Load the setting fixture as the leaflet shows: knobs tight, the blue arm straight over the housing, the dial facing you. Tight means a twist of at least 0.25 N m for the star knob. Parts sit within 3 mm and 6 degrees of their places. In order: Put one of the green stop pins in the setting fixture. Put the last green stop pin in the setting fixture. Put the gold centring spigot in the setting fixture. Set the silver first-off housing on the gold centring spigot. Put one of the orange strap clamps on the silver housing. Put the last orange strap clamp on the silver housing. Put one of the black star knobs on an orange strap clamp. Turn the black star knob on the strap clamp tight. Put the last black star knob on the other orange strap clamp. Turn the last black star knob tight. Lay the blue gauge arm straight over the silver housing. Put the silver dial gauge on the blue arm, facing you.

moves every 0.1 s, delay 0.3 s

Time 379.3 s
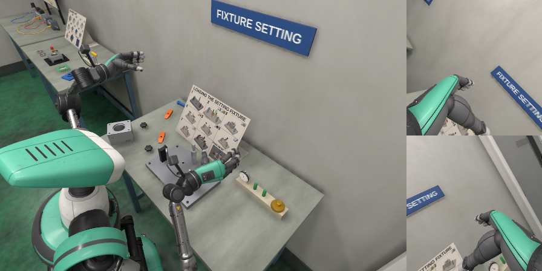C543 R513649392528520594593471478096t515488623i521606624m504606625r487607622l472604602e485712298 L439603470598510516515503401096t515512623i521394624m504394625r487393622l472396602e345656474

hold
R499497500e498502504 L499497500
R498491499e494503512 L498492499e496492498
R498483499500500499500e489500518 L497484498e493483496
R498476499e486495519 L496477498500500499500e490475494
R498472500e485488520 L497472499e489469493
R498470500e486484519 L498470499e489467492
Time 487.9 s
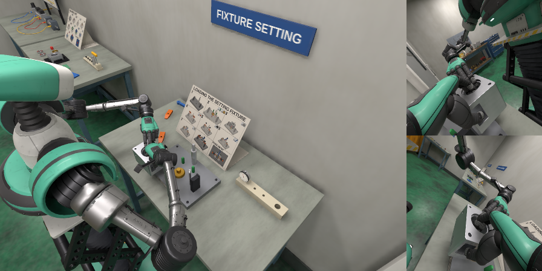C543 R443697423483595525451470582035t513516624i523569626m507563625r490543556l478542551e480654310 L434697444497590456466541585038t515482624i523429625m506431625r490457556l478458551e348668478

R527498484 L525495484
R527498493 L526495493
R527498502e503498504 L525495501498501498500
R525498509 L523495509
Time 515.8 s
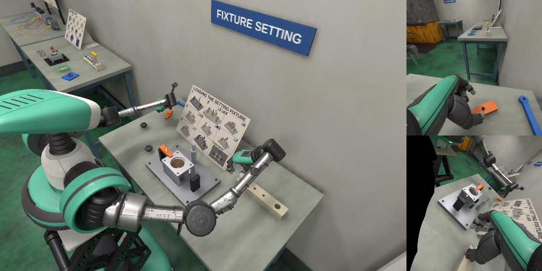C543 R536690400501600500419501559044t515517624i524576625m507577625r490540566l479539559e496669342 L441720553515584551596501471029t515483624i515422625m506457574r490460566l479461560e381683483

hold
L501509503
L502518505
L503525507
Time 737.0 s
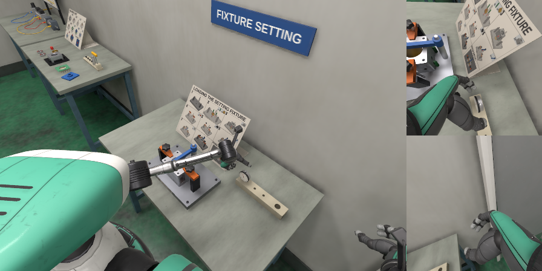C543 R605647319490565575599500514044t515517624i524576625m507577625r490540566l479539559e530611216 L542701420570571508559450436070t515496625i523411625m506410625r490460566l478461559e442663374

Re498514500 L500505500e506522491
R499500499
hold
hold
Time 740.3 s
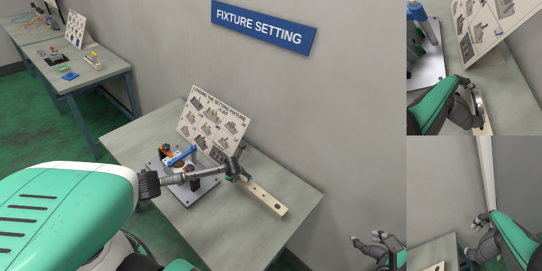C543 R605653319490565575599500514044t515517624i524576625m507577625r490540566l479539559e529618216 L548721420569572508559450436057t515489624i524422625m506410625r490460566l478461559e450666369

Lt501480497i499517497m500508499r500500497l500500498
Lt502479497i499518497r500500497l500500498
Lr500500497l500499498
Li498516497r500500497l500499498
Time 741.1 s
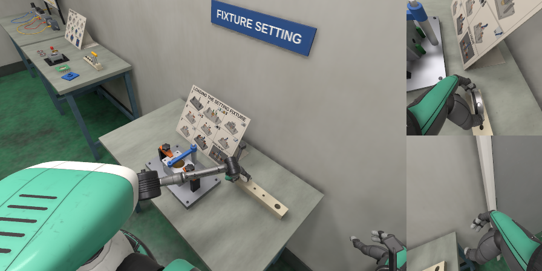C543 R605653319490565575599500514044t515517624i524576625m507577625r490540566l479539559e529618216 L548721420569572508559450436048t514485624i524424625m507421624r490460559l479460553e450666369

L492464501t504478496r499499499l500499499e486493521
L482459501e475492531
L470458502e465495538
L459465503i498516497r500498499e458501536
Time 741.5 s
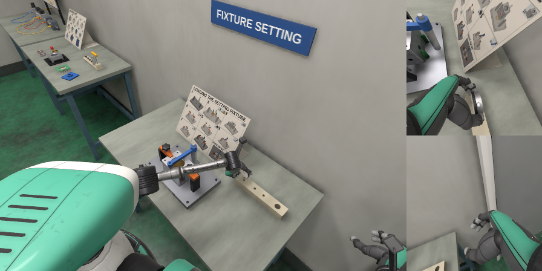C543 R605653319490565575599500514044t515517624i524576625m507577625r490540566l479539559e529618216 L547712420570571509559450436048t514485624i524423625m507420624r490459557l478459551e448665373

L452471503e455506531
L449475504
L448479503
L448481504
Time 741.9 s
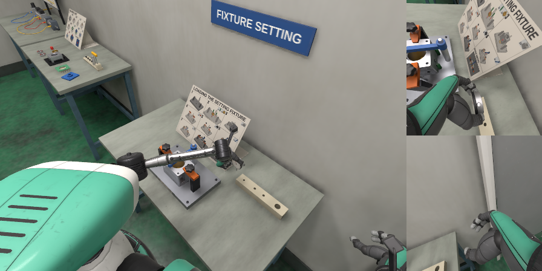C543 R605653319490565575599500514044t515517624i524576625m507577625r490540566l479539559e529618216 L532695421570571509559450436048t514485624i524423625m507420624r490457556l478458551e431664389

L448481504
L447481504e453500512
L447481504e452498510
L447481504e452497507
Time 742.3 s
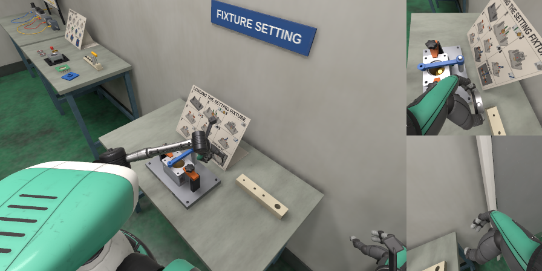C543 R605653319490565575599500514044t515517624i524576625m507577625r490540566l479539559e529618216 L514688422570571509558450436048t514485624i524423625m507420624r490457556l478458551e417666395

L447482504e453496504
L447482504
L446485504
L445489504t505478496
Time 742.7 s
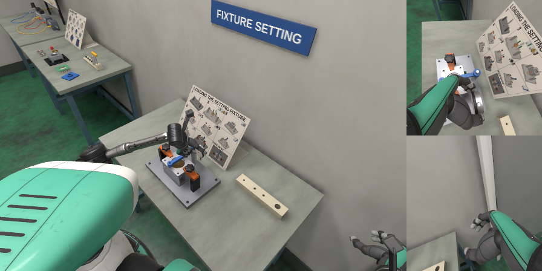C543 R605653319490565575599500514044t515517624i524576625m507577625r490540566l479539559e529618216 L493681424570571508558450436048t514485624i524423625m507420624r490457556l478458551e399666399

L448498504
L455511503
L468521503
L483525501
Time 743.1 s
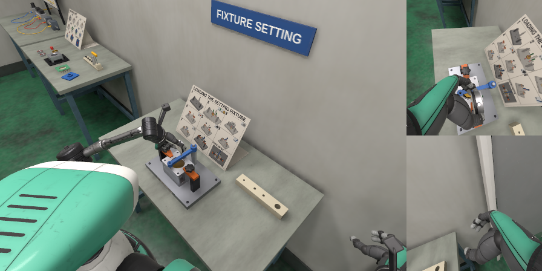C543 R605653319490565575599500514044t515517624i524576625m507577625r490540566l479539559e529618216 L469676426570571508558450436048t516485624i524423625m507421624r490457556l478458551e374664398

L494520501
L499511500t502478496i498517497m500504499
hold
hold
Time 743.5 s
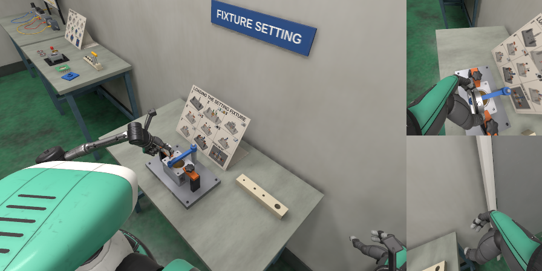C543 R605653319490565575599500514044t515517624i524576625m507577625r490540566l479539559e529618216 L461685426570571508558450436048t516485624i524423626m507421624r490457556l478458551e362664393

hold
L500499499500499500500
L500501498501496501500
L500503497501496501500
R500500500 L500505498
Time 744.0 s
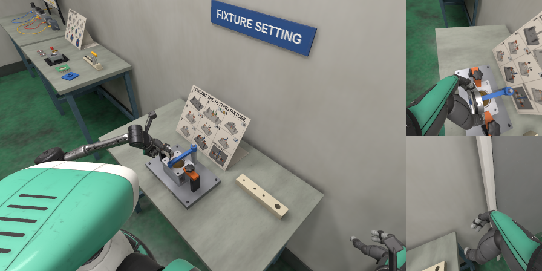C543 R605653319490565575599500514044t515517624i524576625m507577625r490540566l479539559e529618216 L461686426570571508559450436048t515485624i524423626m507420624r490457556l478458551e362664393

L500505500500499500500
L500506500
L500506500
L499506500
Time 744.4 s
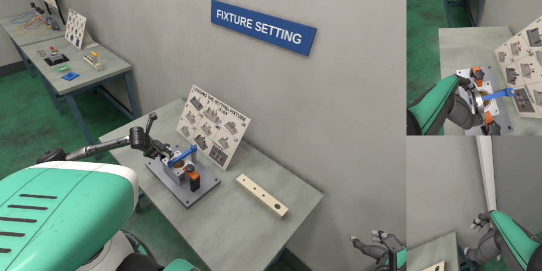C543 R605653319490565575599500514044t515517624i524576625m507577625r490540566l479539559e529618216 L461687426569572511561451438048t515485624i524423626m507420624r490457556l478458551e363665393

L499505500
L499506500
L500506500
L500506500
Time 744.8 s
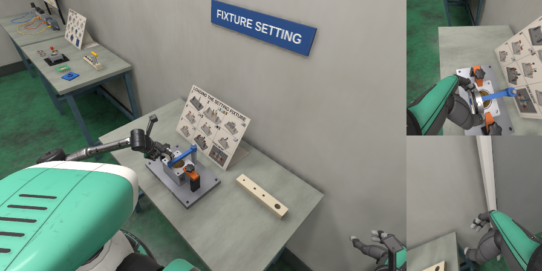C543 R605653319490565575599500514044t515517624i524576625m507577625r490540566l479539559e529618216 L461690426569572512562451439048t515485624i524423626m507420624r490457556l478458551e363666392

L500505500
L500505500
L500505500
L500506499
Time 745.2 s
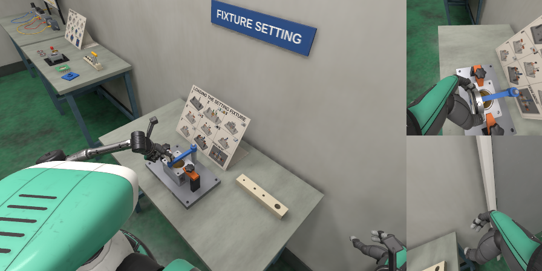C543 R605653319490565575599500514044t515517624i524576625m507577625r490540566l479539559e529618216 L461692426569572512562451439048t515485624i524423626m507420624r490457556l478458551e362667392

L500506499
L500505500
L500503500
hold
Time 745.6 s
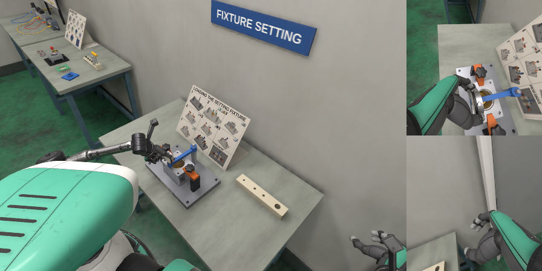C543 R605653319490565575599500514044t515517624i524576625m507577625r490540566l479539559e529618216 L461695426569572512562451439048t515485624i524423626m507420624r490457556l478458551e362667391

hold
Lt501478496
hold
hold
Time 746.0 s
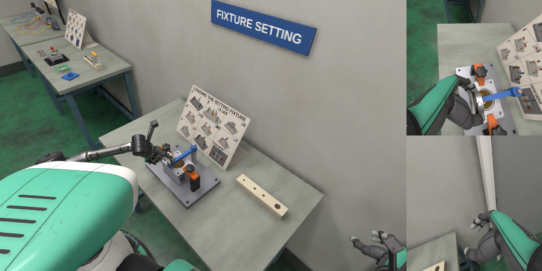C543 R605653319490565575599500514044t515517624i524576625m507577625r490540566l478539559e529618216 L461696426569571512562451438048t516486624i524423626m507421624r490457556l478458551e362668391

L501502498
L501502498499499501500
hold
L501502499
L501502499500500500500
hold
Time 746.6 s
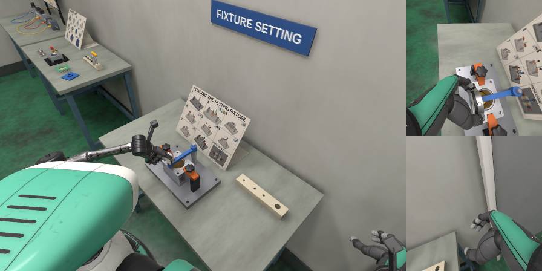C543 R605653319490565575599500514044t515517624i524576625m507577625r490540566l479539559e529618216 L461696425569572512562451439048t515485624i524423626m507421624r490457556l478458551e363668391

hold
L500500500500500500500
hold
hold
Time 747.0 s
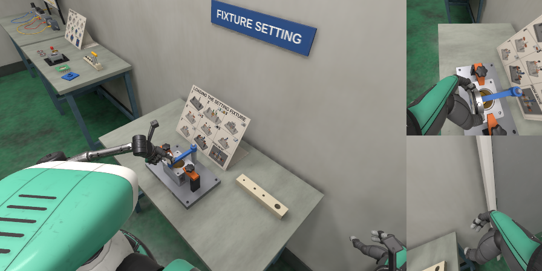C543 R605653319490565575599500514044t515517624i524576625m507577625r490540566l479539559e529618216 L461696425569572513562451439048t515485624i524423626m507421624r490457556l478458551e363668391

L500500500
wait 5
Lt501489499i499509499m500502500
Lt499500500i500501500m500501500
Lt500501500i500499500m500499500
Lt500501500i500498500m500498500
Lt500501500i500498500m500497500
Lt500502500i500497500m500497500
Lt501507500i500491500m500493501r500502504l500502503
